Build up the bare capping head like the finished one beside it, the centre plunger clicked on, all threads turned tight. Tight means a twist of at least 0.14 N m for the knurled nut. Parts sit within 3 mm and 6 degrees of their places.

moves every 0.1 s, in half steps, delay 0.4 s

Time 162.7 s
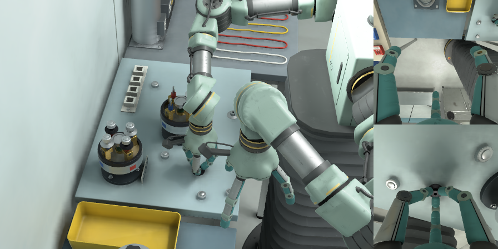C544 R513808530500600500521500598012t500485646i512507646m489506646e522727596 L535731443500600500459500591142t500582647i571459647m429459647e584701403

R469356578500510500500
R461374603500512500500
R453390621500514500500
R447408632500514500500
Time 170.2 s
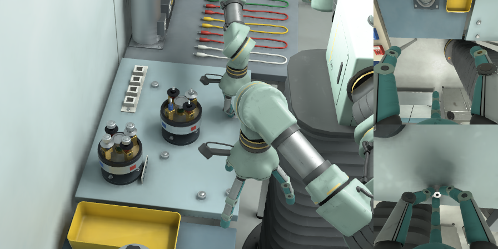C544 R539809587500600500553500585014t500489648i514508647m486508647e541728654 L535731443500600500459500591142t500582647i571459647m429459647e584701403

R502486501
R500466500
R496440499500502500500
R482410492500504500500
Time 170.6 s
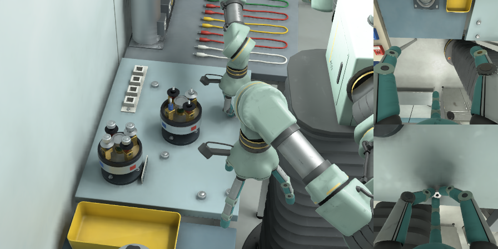C544 R539809587500600500553500585011t500490646i514508646m487507646e541728654 L535731444500600500459500591142t500582647i571459647m429459647e584701403

R466386482500508500500
R446374471500512500500
R429372461500516500500
R416380455500518500500
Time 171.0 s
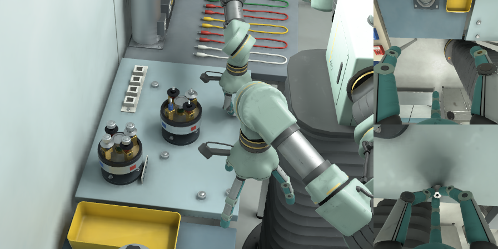C544 R539805587500600500553500585011t500490646i514508646m487507646e541726654 L535731443500600500459500591142t500582647i571459647m429459647e584701403

R405388449500520500500
R398398445500522500500t500507497i489495494m512496494
R393408443500524500500
R389420441500526500500
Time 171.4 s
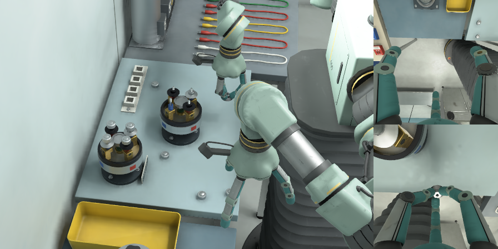C544 R531787583500600500558500582011t500490646i514508646m487507646e539714651 L535731444500600500459500591142t500582647i571459647m429459647e584701403

R385436440499526502500
R395460443499524502500
R412492454499520502500
R439518469499514502500
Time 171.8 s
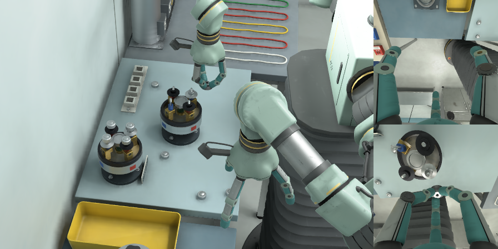C544 R515770574501600500567499574011t500490646i514508646m487508646e533703642 L535731443500600500459500591142t500582647i571459647m429459647e584701403

R467532485
R487530496
R500522500
R504514501
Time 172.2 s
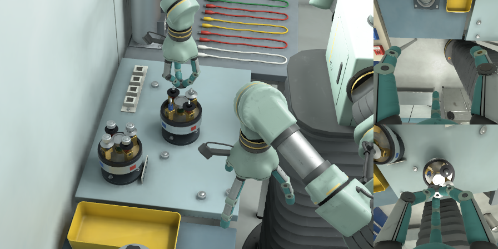C544 R497762565501600500577499564011t500490646i514508646m487508646e528698628 L535731443500600500459500591142t500582647i571459647m429459647e584701403

R504506501
hold
R501498503
hold
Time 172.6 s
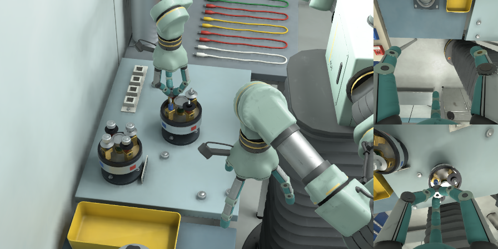C544 R493767562500600500579500562011t500490646i514508646m487508646e526702624 L535731444500600500459500591142t500582647i571459647m429459647e584701403

hold
R500504500i488495494
R497510497
R497514497
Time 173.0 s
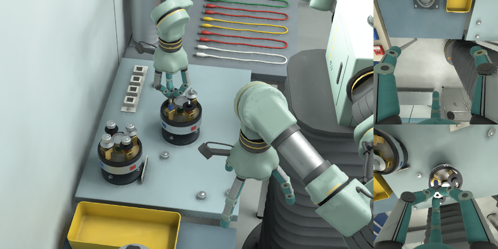C544 R493768562500600500579500562011t500490646i514508646m487508646e526703624 L535731443500600500459500591142t500582647i571459647m429459647e584701403

R498514499
R501512503
R503512503
hold
hold
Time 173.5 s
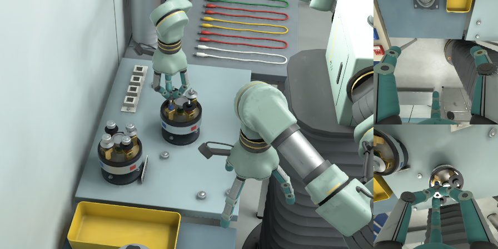C544 R492770562500600500579500562011t500490646i514508646m487508646e526704624 L535731443500600500459500591142t500582647i571459647m429459647e584701403

hold
hold
R504514501
R504528501
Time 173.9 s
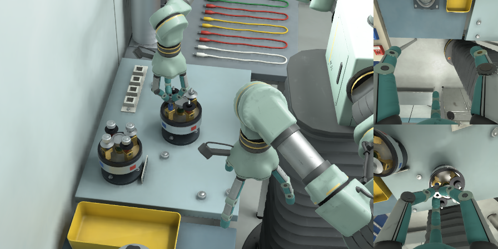C544 R492772562500600500579500562011t500490646i514508646m487508646e526705624 L535731443500600500459500591142t500582647i571459647m429459647e584701403

R503532503
R501522503
R501508503
Rt500506497i488496494
hold
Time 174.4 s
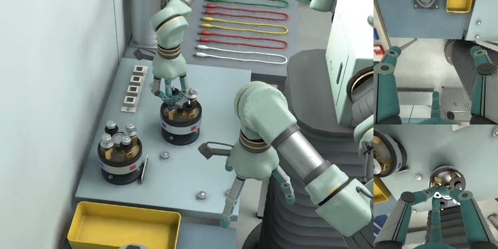C544 R492774562500600500579500562011t500490646i514508646m487508646e525706624 L535731443500600500459500591142t500582647i571459647m429459647e584701403

hold
Rt500504498i492497496m508497496
R502492501t500501499i498499499m502499499
R502474501500494500500t500499500i501500500m499501500
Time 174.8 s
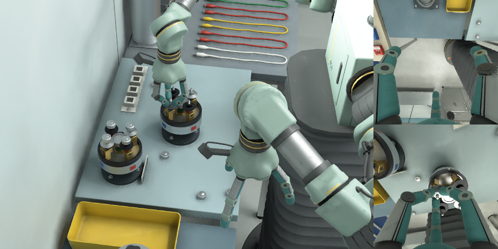C544 R492777562500600500579500562011t500490646i514508646m487508646e525708624 L535731443500600500459500591142t500582647i571459647m429459647e584701403

R501452496500482500500t500497500i502501500m498501500
R500438487500450500500t500496500i503502500m497502500
R501438479500416500500t500493500i504503500m496503500
R499452470500386500500t500487500i509505500m491505500
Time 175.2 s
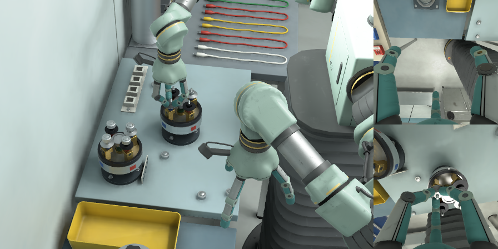C544 R492777562500600500579500562012t500489646i514509646m487508646e525708624 L535731443500600500459500591142t500582647i571459647m429459647e584701403

R498470468500370500500i506503500m493504500
R497486465500364500500
R497498465500362500500t500497500
R497510465500360500500m499500500
